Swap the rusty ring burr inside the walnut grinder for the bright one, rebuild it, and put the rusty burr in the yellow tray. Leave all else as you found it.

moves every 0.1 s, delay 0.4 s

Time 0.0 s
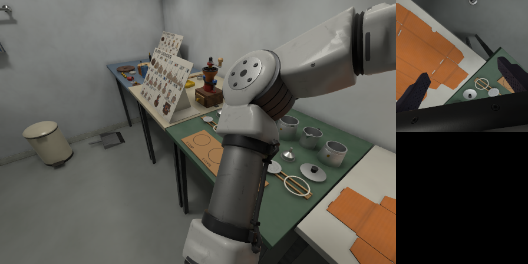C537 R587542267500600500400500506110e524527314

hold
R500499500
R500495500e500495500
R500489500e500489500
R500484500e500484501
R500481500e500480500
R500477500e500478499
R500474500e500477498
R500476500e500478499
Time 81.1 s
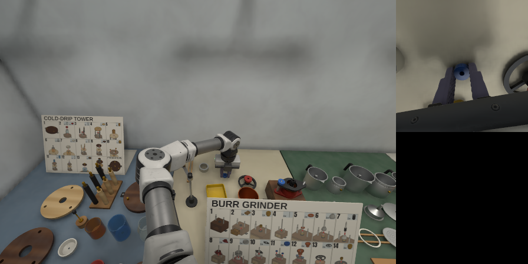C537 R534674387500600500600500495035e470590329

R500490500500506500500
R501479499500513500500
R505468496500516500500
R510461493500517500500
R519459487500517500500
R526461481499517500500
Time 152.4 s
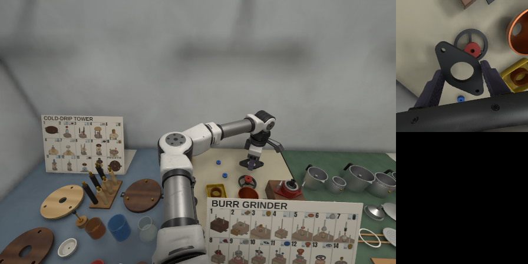C537 R564643379500600501459501409059e486578334

R536486466
R534491468500501500500e524499501
R527498474
R518504482
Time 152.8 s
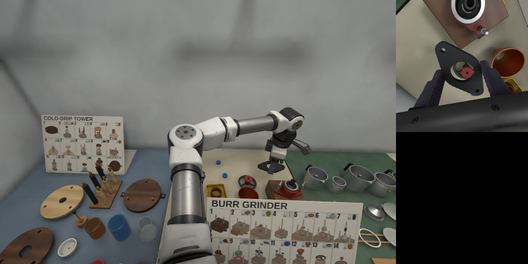C537 R579634365500600500458500409059e495573335

R509509491
R503510497
R501507499
hold
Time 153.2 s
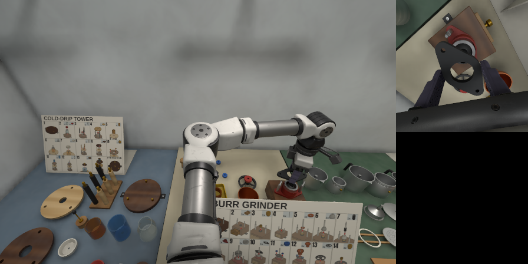C537 R591633354499600500457500410059e503573335

hold
hold
R500503501
R500506501
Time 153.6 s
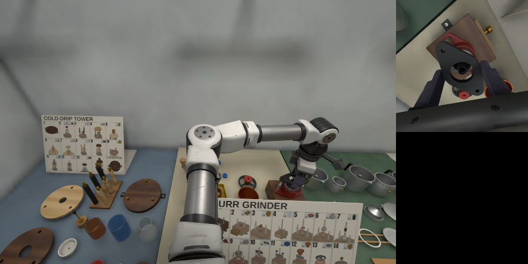C537 R592636353500600500457500410059e504575335

R500508500
R500507500
R500505500
hold
hold
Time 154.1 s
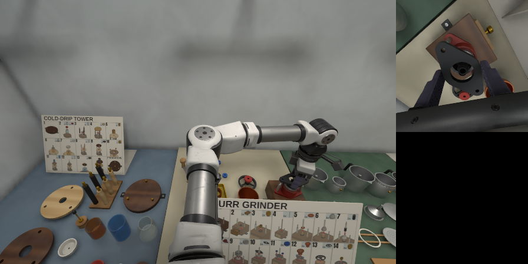C537 R592637353500600500457500410059e504576335

hold
R500504500
R500509500
R500510500
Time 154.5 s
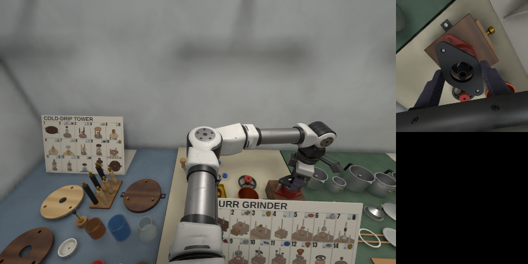C537 R592639353500600500457500410059e504576335

R500508500
R500504500
hold
hold
R500501500500500500512
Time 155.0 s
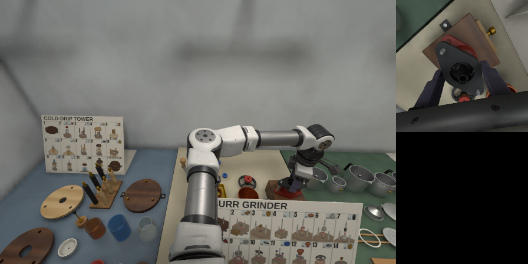C537 R592643353500600500457500410059e504578335

hold
hold
hold
hold
hold
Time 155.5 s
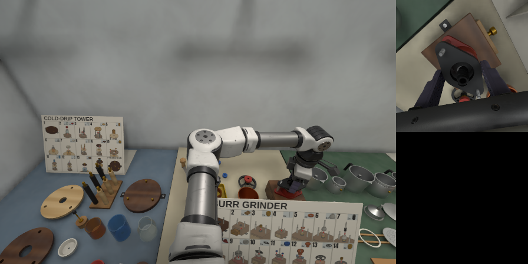C537 R592643353500600500457500410061e505578335

R500489500500493500500
R500479500500486499469
R499474501500483499500
R496476502500482500500
R487483508500481500500
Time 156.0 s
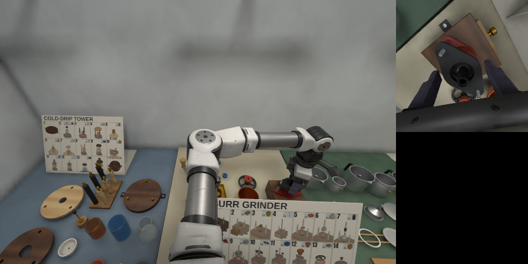C537 R592643353500600500458500409071e504578335

R477491514500481500500
R465501521500482500500
R456508526500482500500
R453514528499482500500
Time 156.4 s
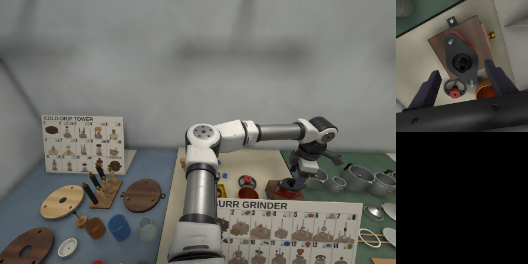C537 R591633354500600500483500401067e502572335

R454518527499482500500
R455521526500481500500
R455523526501481500500
R456525526500482500500
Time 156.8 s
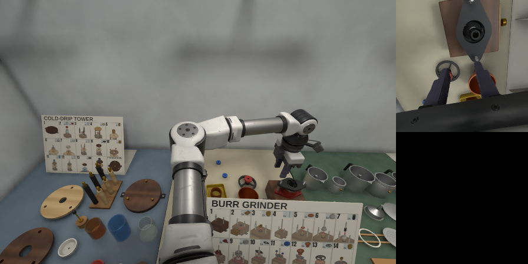C537 R575634364500600500512500401040e488573334

R457528526500482500500
R459531525500482500500
R462534522500482501500
R469536518501481501500
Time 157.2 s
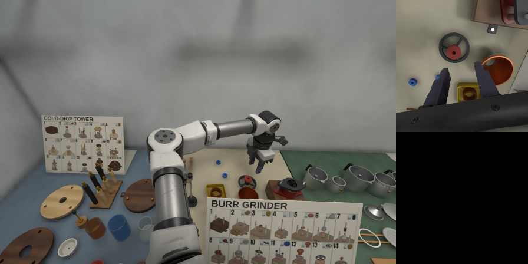C537 R555643375500600500539500408040e475578331

R478536513501482500500
R488528507500483500500
R496519502500485500500
R500509500501492500500
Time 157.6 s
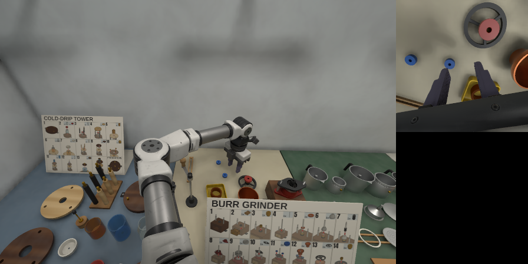C537 R540655384500600499560499420040e470583329

hold
hold
R500500500500500500500
hold
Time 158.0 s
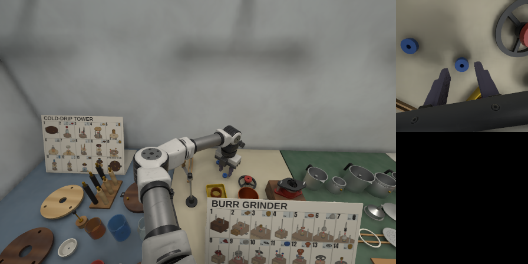C537 R534668387500600499579500439040e469590329

R500503500
R500508500
R500512500e502510500
R500512501
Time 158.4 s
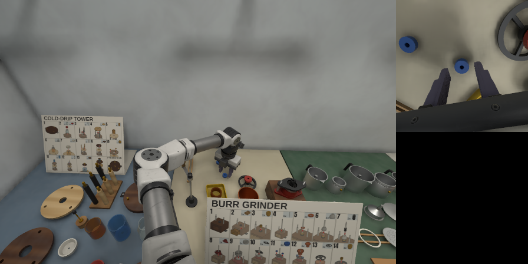C537 R534668387500600500580500439040e468589329

R500508500
R500503500
hold
R500500500500500500460
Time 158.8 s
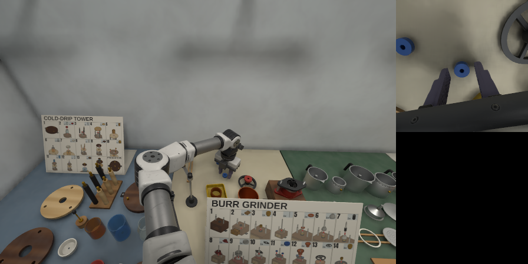C537 R534673387500600500579500439040e469592328

hold
hold
hold
hold
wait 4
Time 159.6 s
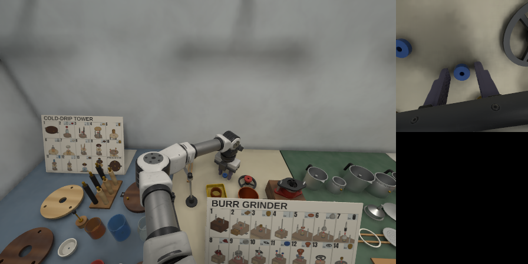C537 R534673387500600500579500439040e469593328

hold
R501491500500493500500
R502480499500486500500
R509471495500483500500
R519467490500483500500
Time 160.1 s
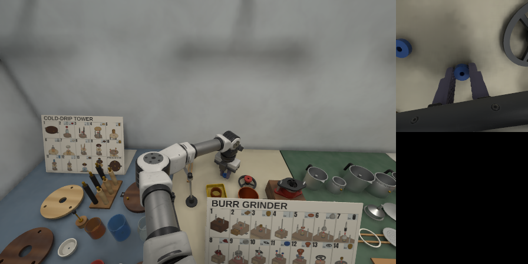C537 R534673387500600500579500439023e469593328

R530466485500483500500
R537468482500482500500
R541470480500482500500
R542472478499482499500
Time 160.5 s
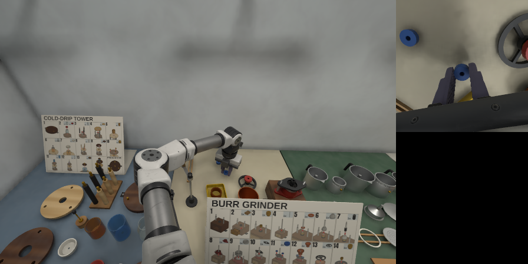C537 R537664386500600500590500456023e470587329

R543474478499482499500
R543475478500482500500
R544476478500483500500
R545478477500483500500
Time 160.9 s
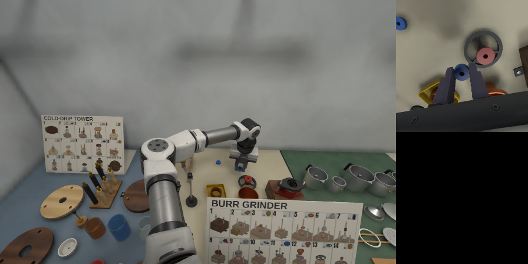C537 R552650378500600500598500482023e477580332

R545479477500482499500
R546479477500482499500
R545480477500482500500
R544482477500482500500
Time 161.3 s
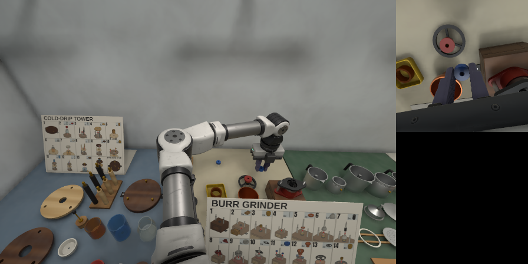C537 R571639369500600500600500508023e491575334

R539486480500482499500e534496498
R531490484500483499500
R519496490500484499500
R510500496500483500500
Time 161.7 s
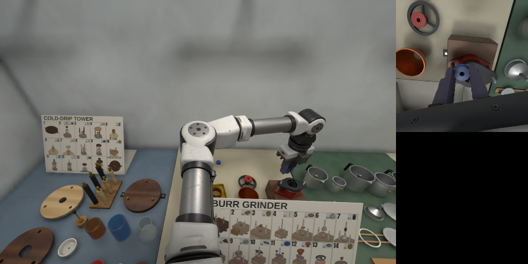C537 R591631359499600500594500535023e507570335

R503502499500473500500
R501501500500463499500
R500500500500458499500
R500499500499460500500
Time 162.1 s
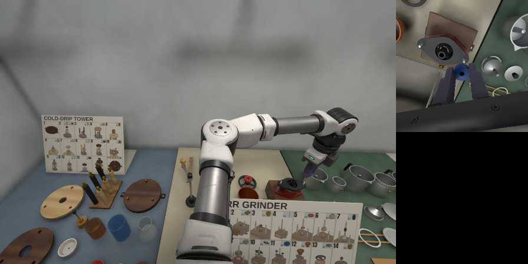C537 R602627353500600500582500558023e515570334

R500499500499475500500
R500500500500491500500
hold
hold
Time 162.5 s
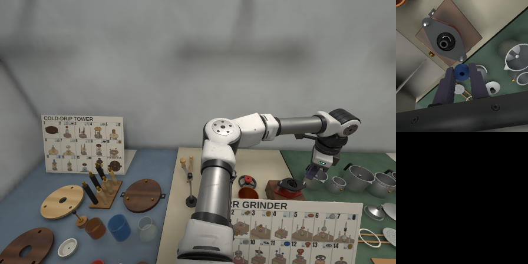C537 R603628353500600500539500592023e515568333

R499511500500500500500
R499521500
R499522501
R500518501
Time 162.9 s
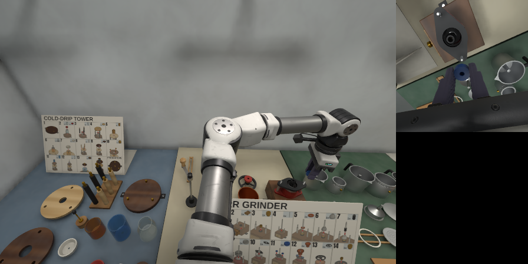C537 R603628353500600500525500597023e515568333

R500517500
R500515500
R500509500
R500503500
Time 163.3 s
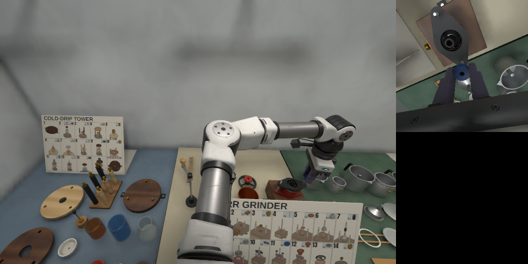C537 R603635353500600500525500597023e515572334

hold
hold
R499501500500522500500
R499501500501544500500
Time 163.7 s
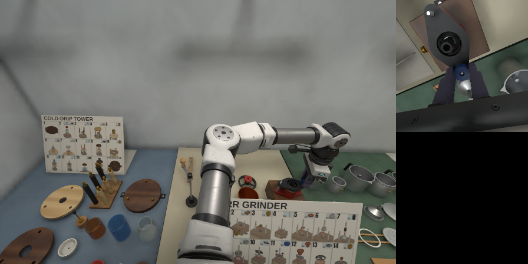C537 R603640353500600500525500597023e515574334

R499501500501553501500
R500501500501554501500
R500501500501554501500
R499501500500554501500
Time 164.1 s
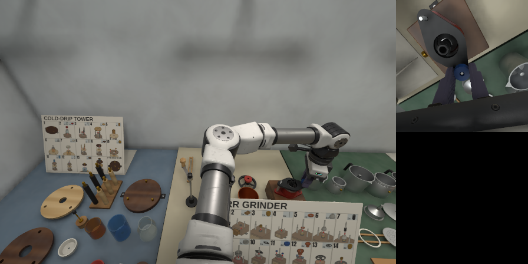C537 R603640353500600500554500584023e515574334

R499501500500554501500
R499501500500554501500e498505500
R499501500500554501500
R499501500500554501500
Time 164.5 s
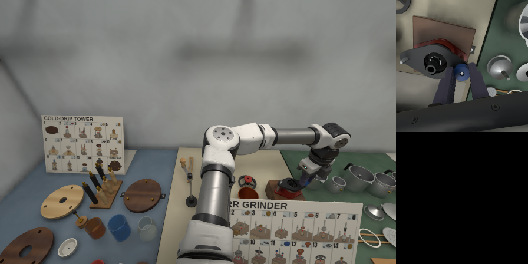C537 R603640353500600500598500519023e515575334

R499501500500554501500
R499501500501554501500
R499501500501554501500
R499501500500554501500
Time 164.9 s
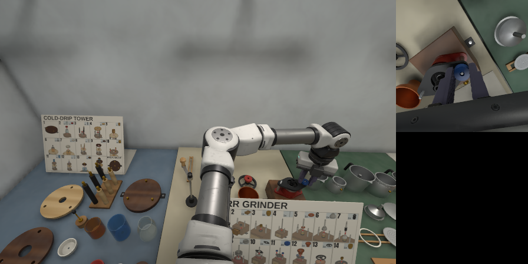C537 R603640353500600500582499443023e515576334

R499501500500553501500
R499501500501553501500
R499501500501554501500
R499501500501554501500
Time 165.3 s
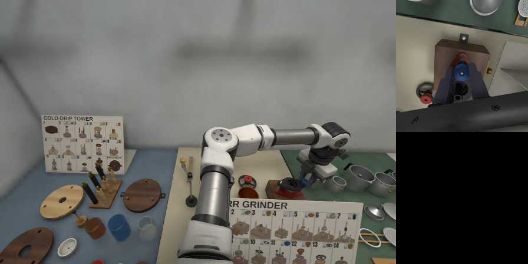C537 R603640353501600500515499401023e515577334

R499501500501554501500
R499501500501553501500
R499501500501553501500
R499501500501554501500
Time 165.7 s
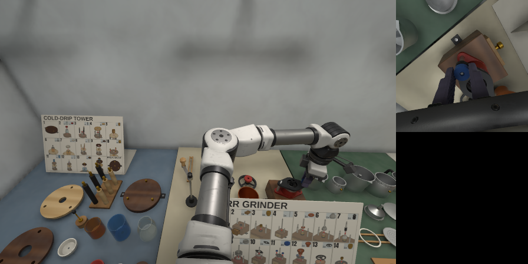C537 R603640353501600500439500421023e515577334

R499501500500554501500
R499501500500554501500
R499501500501553501500
R499501500501553501500
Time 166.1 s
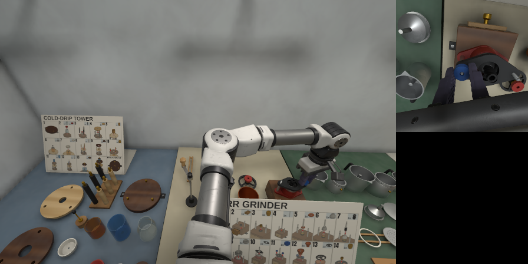C537 R603640353501600500401501489023e515577334

R499501500500554501500
R499501500500550501510
R499501500501531501508
R499501500501511501500
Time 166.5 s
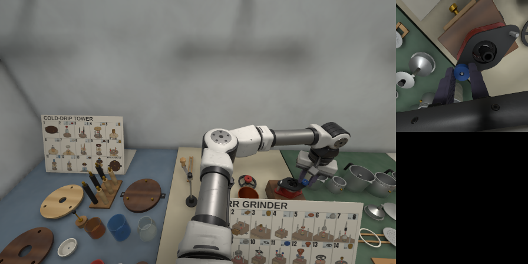C537 R603640353501600500423501564023e514578334

hold
hold
hold
hold
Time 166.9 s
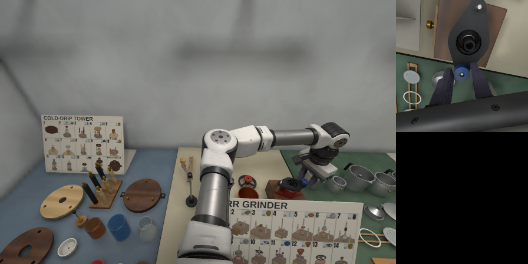C537 R603640353500600500462500592031e514578334

hold
R500500500500477500500
R500500500500454500500e501502500
R500500500500445499500
R500500500500445499500
R500500500499445499500
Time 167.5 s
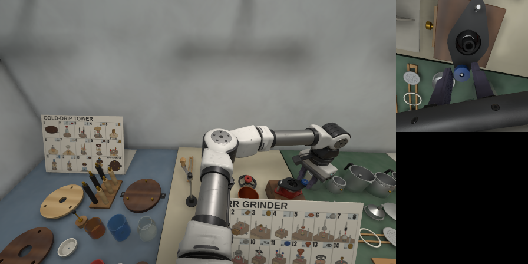C537 R603640353500600500458500591031e515578334

R501500500499444499500
R500500500500444500500
R500500500500445500500
R500500500500445499500
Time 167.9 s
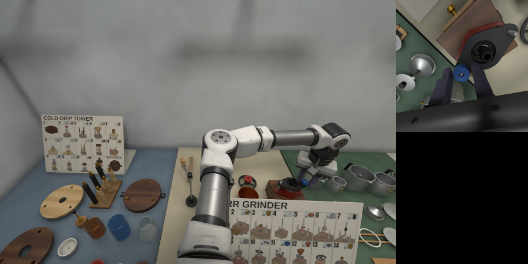C537 R603640353500600500405500532031e515578334

R500500500500444499500e498501500
R500499500500444499500
R500500500499445500500
R500500500499445500500
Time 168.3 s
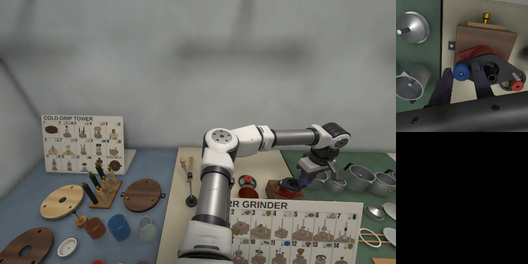C537 R603640353500600500413500451031e515577334

R500500500500444499500
R500499500501444499500
R500500500500445500500e500501500
R500500500500445500500
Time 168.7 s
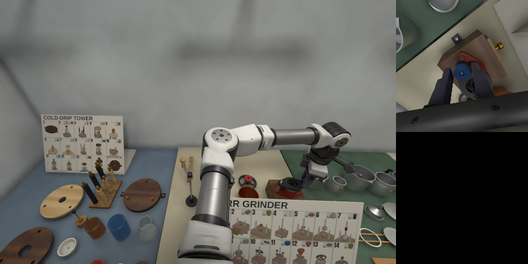C537 R602640353500600499478499402031e515576334

R501500500500444499500
R500500500500444499500
R500500500500445500500
R500500500500445500500
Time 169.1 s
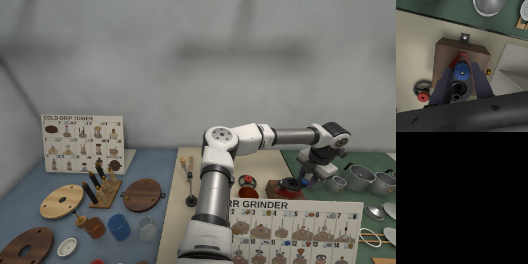C537 R602640353500600500558500418031e515577334

R500500500500444499500
R500500500500444499500
R500500500500445500500
R500499500499445500500e501501500
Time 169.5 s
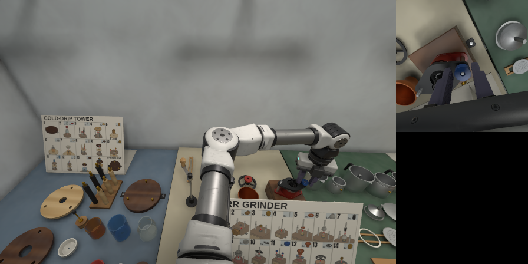C537 R603640353500600500599500488031e515575334

R500499500500448499500
R500500500500467499500
hold
hold
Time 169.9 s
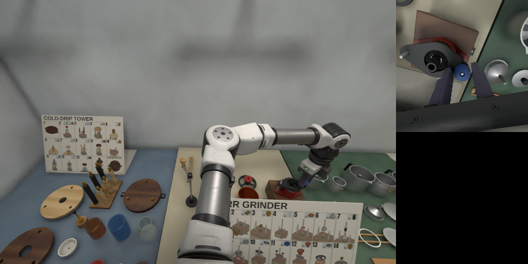C537 R603640353500600500576500565031e515575334

R500500500500500500469
hold
hold
hold
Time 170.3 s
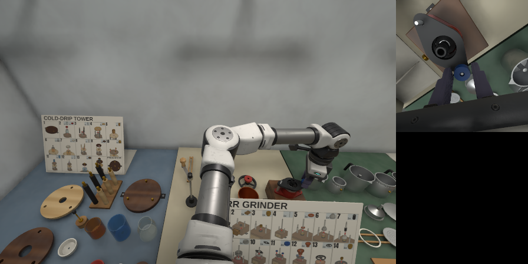C537 R603640353500600500544500590031e515575334

hold
hold
R500500500500504500500
R500500500500523501500
R500500500500544501500
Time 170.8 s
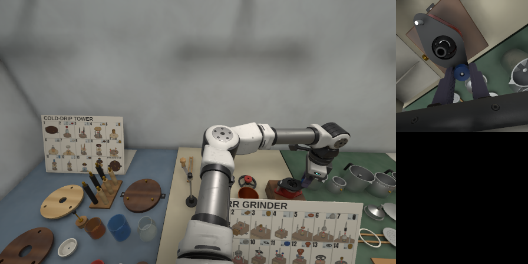C537 R603640353500600500544500590024e515575334

R500500500500554501500
R500500500500555501500
R500500500500555501500
R500500500500556501500
